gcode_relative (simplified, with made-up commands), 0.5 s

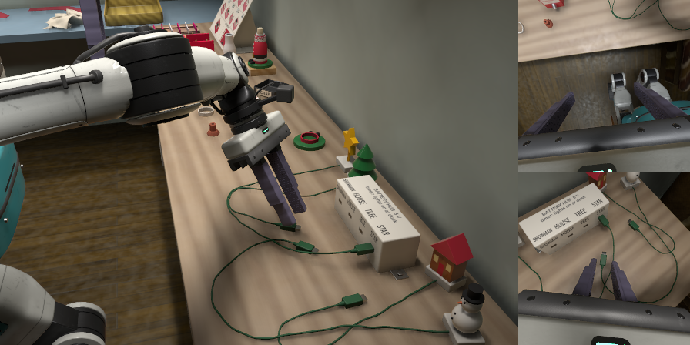R 571 -48 73, 35 -36 -86, -71 -70 0, 31. L 282 231 299, 0 0 -100, 0 -100 0, 128. Base. Camera 338 -700 568, 22 83 -51, 97 -26 0

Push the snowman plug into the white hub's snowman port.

T1 G91 G1 X7.3 Y-4.6 Z-17.8 A0.0 B0.0 C0.0 S25.3
